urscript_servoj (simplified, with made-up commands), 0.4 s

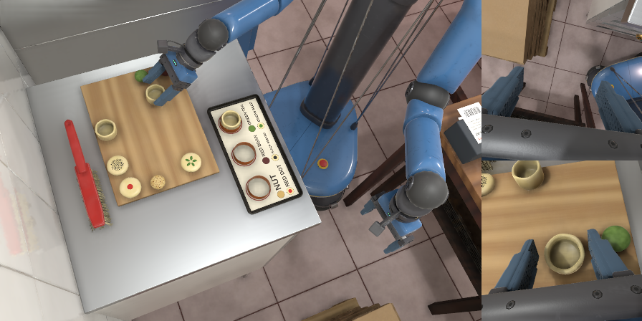R joints 8 -7 108 -16 -56 -158, 533 -336 948, 65 -34 -68, -45 -89 0, 65. L joints 16 12 105 0 -109 135, 503 333 981, 12 3 -99, -49 -87 -9, 94. Torso joints 776. Base. Camera 955 122 1986, -36 -14 -92, -58 81 10
right: servoj([0.1467, -0.1256, 1.8882, -0.2878, -0.9836, -2.7563])
right: rq_move(79)
left: servoj([0.2720, 0.2055, 1.8329, 0.0025, -1.9108, 2.3481])
left: rq_move(0)
set_torso([0.776])
set_base([0.000, 0.000, 0.0000])

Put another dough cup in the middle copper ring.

right: rq_move(131)
